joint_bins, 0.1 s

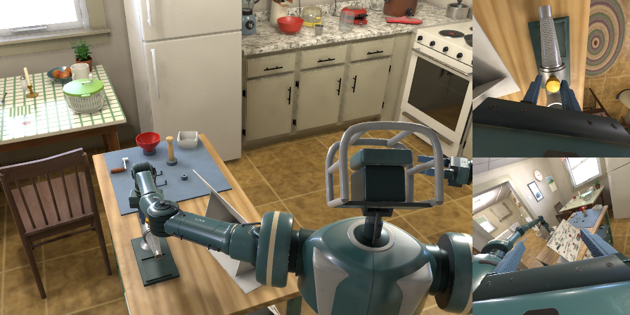R joints 38 36 8 123 -69 77 0, 386 -159 529, 24 97 -7, 93 -25 -28, 110. L joints 70 76 -76 48 -89 83 163, 390 686 184, 1 -1 -100, -21 98 -1, 36. Torso joints 480. Base. Camera -773 149 1248, 83 16 -54, 19 -98 0

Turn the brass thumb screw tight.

128 128 128 128 128 128 128 255 128 128 128 128 128 128 128 84 128 128 128 128
